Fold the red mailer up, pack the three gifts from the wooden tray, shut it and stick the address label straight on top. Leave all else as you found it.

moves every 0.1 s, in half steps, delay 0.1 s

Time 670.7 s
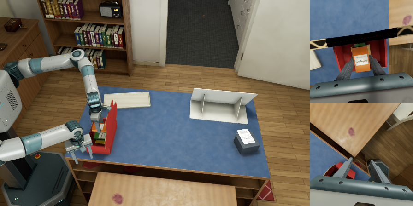C546 R399802439500600500409500458070e330715393 L408822511500600500491500400057e374740588

hold
hold
L499528501
L499560501
L499590501
L499594501
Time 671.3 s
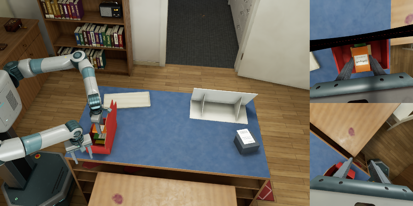C546 R399802439500600500409500458070e330715393 L408829512500600500491500400057e375743588

L499578501
L497554503
L497526503
L497510503500500500513
hold
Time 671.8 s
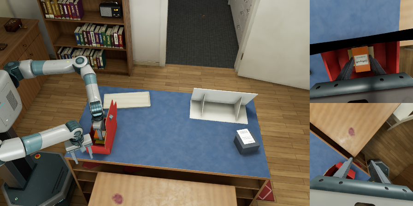C546 R399802439500600500409500458070e330715393 L409842512500600500491500400060e375752587

hold
hold
L497498500
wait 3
R501492516500504500500 L499472501e499482499
R505486531500510500500 L497442503
